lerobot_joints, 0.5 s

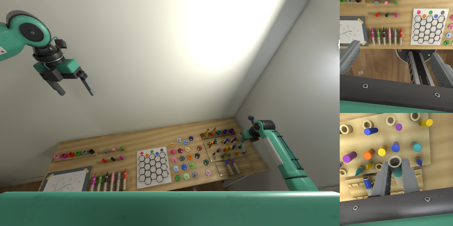R joints 6 40 -3 88 41 -83 -9, 527 -504 159, 16 2 -99, 17 -98 0, 18. L joints 119 67 -104 112 105 -97 45, 502 365 599, 0 0 -100, 0 -100 0, 110. Torso joints 923. Base. Head 0 49. Camera 132 0 902, 65 0 -76, 0 -100 0
{"right_j1.pos": 5.8, "right_j2.pos": 39.6, "right_j3.pos": -3.4, "right_j4.pos": 87.7, "right_j5.pos": 40.9, "right_j6.pos": -82.6, "right_j7.pos": -8.9, "right_grip.pos": 16, "left_j1.pos": 119.1, "left_j2.pos": 66.9, "left_j3.pos": -104.2, "left_j4.pos": 112.3, "left_j5.pos": 105.2, "left_j6.pos": -97.4, "left_j7.pos": 45.0, "left_grip.pos": 100, "t1.pos": 923.1, "forward.pos": 0.0, "left.pos": 0.0, "turn_left.pos": 0.0, "pan.pos": -0.1, "tilt.pos": 49.3}

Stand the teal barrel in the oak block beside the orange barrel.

{"right_j1.pos": 6.7, "right_j2.pos": 33.0, "right_j3.pos": -1.8, "right_j4.pos": 89.8, "right_j5.pos": 37.8, "right_j6.pos": -65.2, "right_j7.pos": -9.4, "right_grip.pos": 11, "left_j1.pos": 119.1, "left_j2.pos": 67.0, "left_j3.pos": -104.2, "left_j4.pos": 112.3, "left_j5.pos": 105.2, "left_j6.pos": -97.4, "left_j7.pos": 45.0, "left_grip.pos": 100, "t1.pos": 923.1, "forward.pos": 0.0, "left.pos": -0.1, "turn_left.pos": 0.0, "pan.pos": -0.1, "tilt.pos": 49.3}
